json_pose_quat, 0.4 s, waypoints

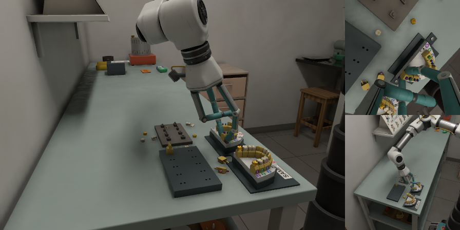R 401 -3 46, -34 -7 -94, -91 -22 35, 41, tips 0 53 154, 12 6 200, -13 7 201. Base. Camera 606 518 311, -15 -92 -36, -99 16 -1
{"arm": {"position": [0.401, -0.003, 0.046], "rotation": [0.134, 0.773, -0.610, -0.113], "gripper": 0.041, "thumb": [0.000, 0.053, 0.154], "index": [0.012, 0.006, 0.200], "middle": [-0.013, 0.007, 0.201]}, "base": [0.000, 0.000, 0.000]}

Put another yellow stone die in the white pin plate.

{"arm": {"position": [0.401, -0.003, 0.044], "gripper": 0.026, "thumb": [0.000, 0.054, 0.154], "index": [0.005, 0.006, 0.199], "middle": [-0.006, 0.005, 0.199]}}
